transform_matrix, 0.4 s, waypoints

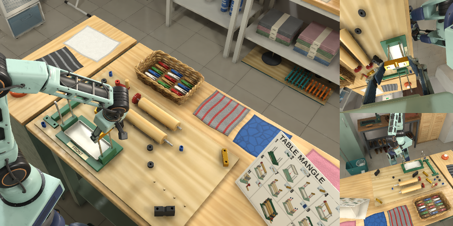R 314 -161 220, 11 36 -93, -95 32 1, 75. Base. Camera -270 -619 1253, 58 20 -79, 37 -93 3
matrix: -0.301 -0.947 0.110 0.314 -0.878 0.320 0.356 -0.161 -0.372 0.011 -0.928 0.220; gripper: 0.075
base: 0.000 0.000 0.000

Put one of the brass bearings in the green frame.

matrix: -0.296 -0.948 0.118 0.315 -0.877 0.319 0.359 -0.161 -0.378 0.002 -0.926 0.147; gripper: 0.066
